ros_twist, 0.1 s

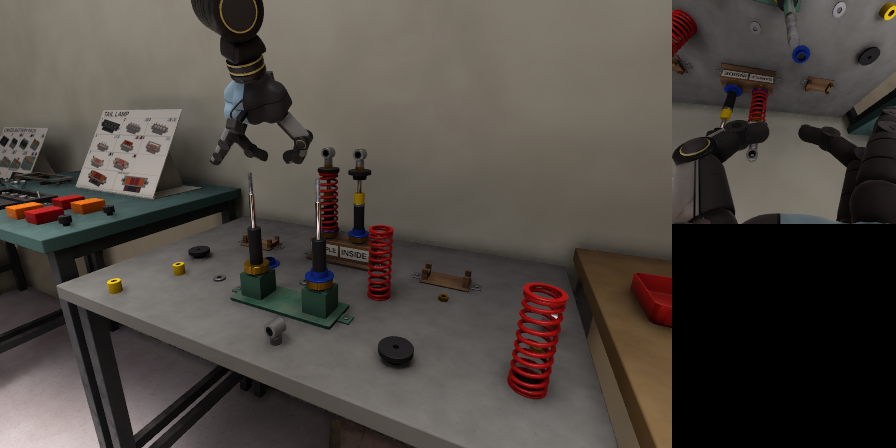R 754 131 259, 52 8 -85, -6 100 5, 36, tips 0 -31 157, 30 123 159, 0 28 160, -30 125 157. Camera 141 -244 343, 89 35 -30, 37 -93 0

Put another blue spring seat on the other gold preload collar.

twist: {linear: {x: 0.059, y: 0.104, z: -0.226}, angular: {x: -0.01, y: 0.00, z: -0.53}}
gripper: {position: 0.036}
thumb: {thumb_x: 0.000, thumb_y: 0.000, thumb_z: 0.000}
index: {index_x: 0.000, index_y: 0.000, index_z: 0.000}
middle: {middle_x: 0.000, middle_y: 0.000, middle_z: 0.000}
ring: {ring_x: 0.000, ring_y: 0.000, ring_z: 0.000}
